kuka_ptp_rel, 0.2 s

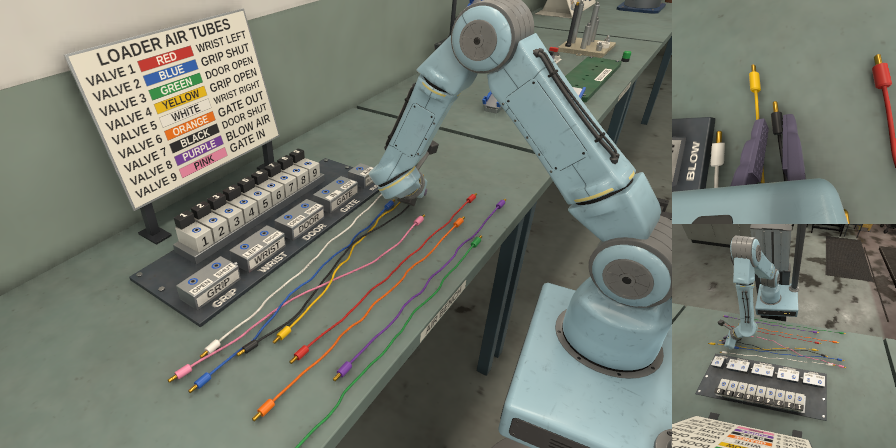R joints 12 39 3 119 -99 64 -45, 491 -226 869, -2 -79 -61, -100 3 0, 18. Torso joints 470. Base. Camera 160 735 1472, 42 -71 -57, -87 -49 -3

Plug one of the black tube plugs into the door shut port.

PTP_REL {A1 -0.05, A2 0.50, A3 -0.09, A4 -0.04, A5 -0.31, A6 -0.13, A7 0.61}
